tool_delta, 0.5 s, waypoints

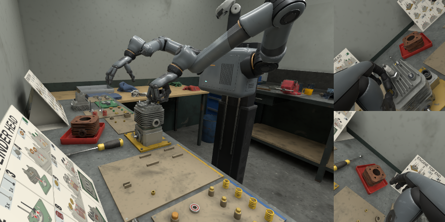R -238 148 990, 2 100 1, -83 3 -56, 96, tips 17 -21 118, 30 113 120, 6 114 121, -19 114 117. L -28 199 748, 0 100 0, 90 0 43, 0, tips 17 -36 107, 25 -56 109, 6 -45 63, -14 -43 56. Base. Camera 379, 1 29 96, 100 -4 0

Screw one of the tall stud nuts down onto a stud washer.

R500500500t500500500i500500500m500500500r500500500 L499502500500500436503t500503500i500498500m500500500r500500500 B500500500
